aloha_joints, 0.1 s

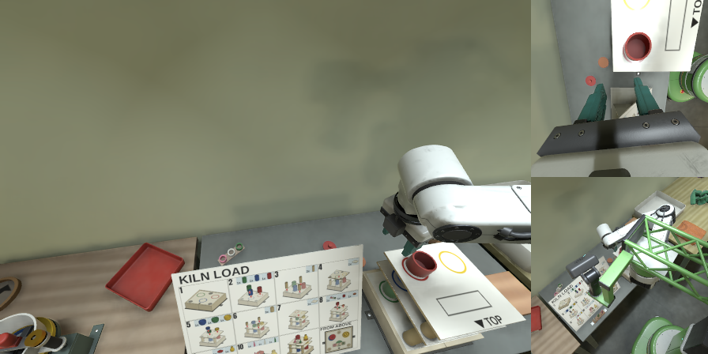R joints 84 93 -109 141 69 -89 -31, 658 -207 1070, -1 -27 -96, -100 -1 1, 48. Torso joints 559. Base. Camera 522 168 1488, 71 -23 -67, -31 -95 0
[1.459, 1.626, -1.906, 2.455, 1.208, -1.554, -0.545, 0.51, 0.559, 0.000, 0.000, 0.000]

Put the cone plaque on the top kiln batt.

[1.334, 1.606, -1.838, 2.414, 1.299, -1.569, -0.521, 0.51, 0.560, 0.000, 0.000, 0.000]
